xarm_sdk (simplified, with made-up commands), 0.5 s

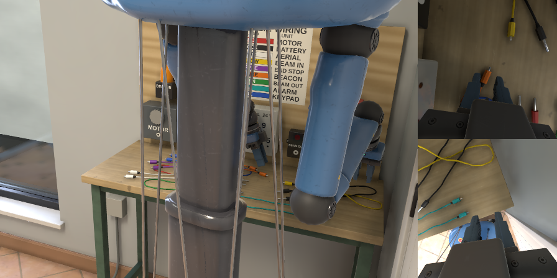R 369 -241 185, 39 0 -92, 0 -100 -1, 27. L 576 165 60, 5 -38 -92, -99 -13 0, 26. Base. Camera -861 -440 699, 81 48 -34, 52 -86 3
right.set_servo_cartesian([369.0, -241.3, 184.9, -179.7, -22.7, -0.2])
right.set_gripper_position(240)
left.set_servo_cartesian([576.2, 165.2, 59.7, -180.0, -22.8, -82.4])
left.set_gripper_position(231)
base.move(0.0, 0.0, 0.0)

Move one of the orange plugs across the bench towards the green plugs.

right.set_servo_cartesian([369.4, -241.0, 184.9, -179.7, -22.7, -0.2])
left.set_servo_cartesian([579.0, 167.2, 27.5, -180.1, -22.7, -81.4])
base.move(-0.1, 0.0, 0.0)
